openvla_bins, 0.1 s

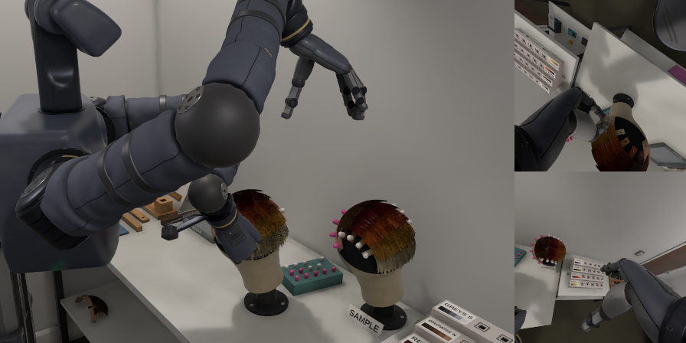R 108 -102 920, -3 93 36, 98 -4 20, 96, tips 15 -12 123, 21 106 124, 4 106 125, -13 107 122, -28 104 102. L -49 162 1182, -2 15 99, -56 -82 11, 0, tips 15 -36 124, 16 -57 125, 7 -45 62, -10 -42 56, -22 -41 51. Base. Camera 849, 3 -93 -36

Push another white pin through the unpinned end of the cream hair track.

128 128 128 128 128 128 255 128 128 128 128 128 128 128 128 128 128 128 128 128 128 128 123 131 135 138 134 133 0 128 128 128 128 128 128 128 128 128 128 128 128 128 128 128 128 128 128
